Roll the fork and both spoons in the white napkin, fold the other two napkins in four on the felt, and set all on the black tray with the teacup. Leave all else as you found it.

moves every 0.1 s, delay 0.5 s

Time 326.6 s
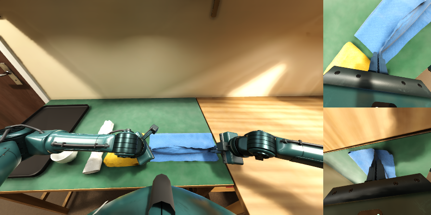C540 R562620311477587543489541410002e634549248 L490619309523588542550526418002e402568287 E500540

hold
hold
hold
hold
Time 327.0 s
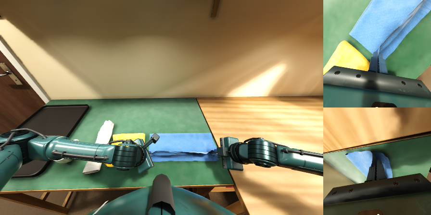C540 R562622310477586545488543411002e634549247 L490622307523586545547530417002e402570286 E500540

R500500500500500500506 L500500500500500500510
L500500500500500500506
R500500500500500500505 L499500500500500500504
hold
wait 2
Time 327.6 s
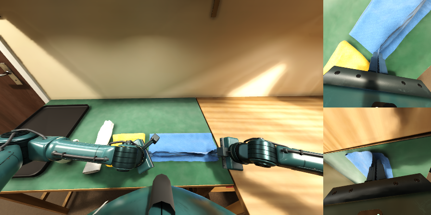C540 R562622310477586545488543411003e634549247 L490622307523586545547531417003e402570286 E500540

R500500500500500500505 L501500499500500500505
R500500499
R500499499 L500499499
R500499498 L500499498
